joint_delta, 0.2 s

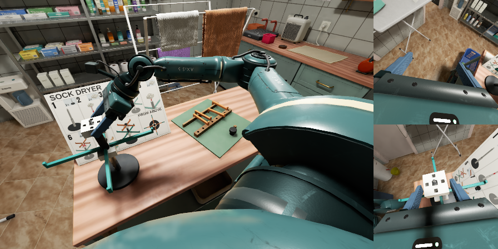R joints 82 53 -81 107 -75 48 -25, 495 -88 255, 24 72 -65, 95 -32 0, 67. L joints 59 121 -54 138 -108 44 47, 375 445 327, 76 14 -63, 18 -98 0, 110. Torso joints 471. Base. Head -43 44. Camera 89 -57 553, 53 -50 -69, -69 -73 0

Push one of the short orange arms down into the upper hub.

R512533506517518512497500 L500499486504480493512500 T507 B500500500
